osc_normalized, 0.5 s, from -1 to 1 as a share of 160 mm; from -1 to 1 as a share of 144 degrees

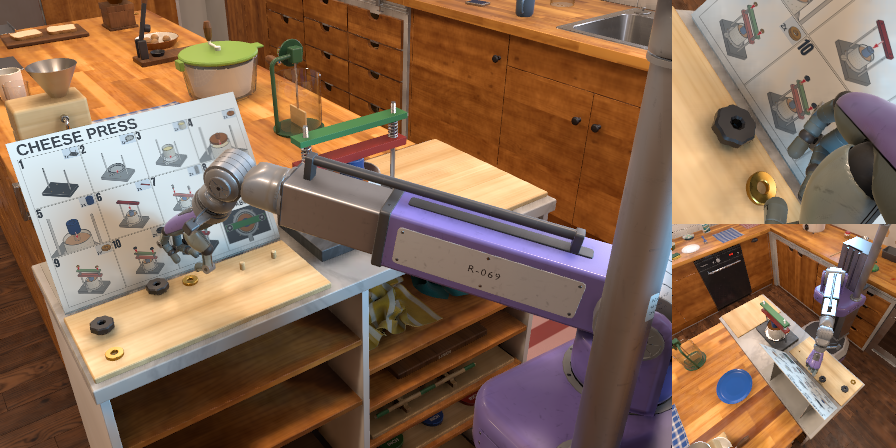R 611 450 41, 0 0 -100, 88 48 0, 18, tips 16 22 105, 17 73 106, 6 36 87, -9 31 79, -18 33 71. Camera -383 698 698, 76 -42 -50, -50 -87 -3

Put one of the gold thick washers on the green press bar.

[-0.002, 0.002, -0.183, 0.000, 0.000, 0.000, 0.61, 0.000, 0.000, 0.000, 0.000, 0.000, 0.000, 0.000, 0.000, 0.000, 0.000, 0.000, 0.000, 0.000, 0.000, 0.000]
